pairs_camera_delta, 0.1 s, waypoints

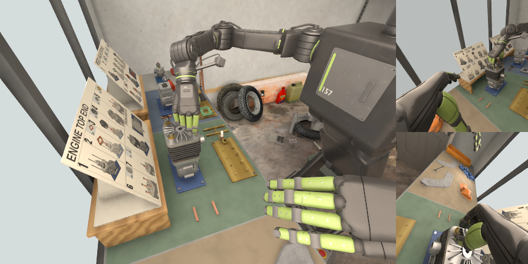R -11 -13 579, 5 76 65, 2 65 -76, 10, tips 16 29 124, 15 65 125, 7 44 74, -10 40 66, -22 39 60. L 176 101 278, -15 35 92, 97 23 7, 96, tips 7 30 114, 22 -117 119, 4 -118 124, -14 -119 117, -38 -123 85. Base. Camera 623, -4 -76 -65

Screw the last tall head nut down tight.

R: position x=-1 y=+0 z=+1 rotation rx=+0.1 ry=+0.0 rz=+0.5 grip=-7 thumb thumb_x=-1 thumb_y=+5 thumb_z=+0 index index_x=+0 index_y=-4 index_z=+0 middle middle_x=+0 middle_y=+0 middle_z=+0 ring ring_x=+0 ring_y=+0 ring_z=+0 little little_x=+0 little_y=+0 little_z=+0 | L: position x=+0 y=+0 z=+0 rotation rx=-0.4 ry=-0.1 rz=-0.6 thumb thumb_x=+1 thumb_y=+0 thumb_z=+0 index index_x=+0 index_y=+0 index_z=+0 ring ring_x=+0 ring_y=+0 ring_z=-1 little little_x=+0 little_y=-1 little_z=+0 | base forward=+0 left=+0 turn_left=+0.0
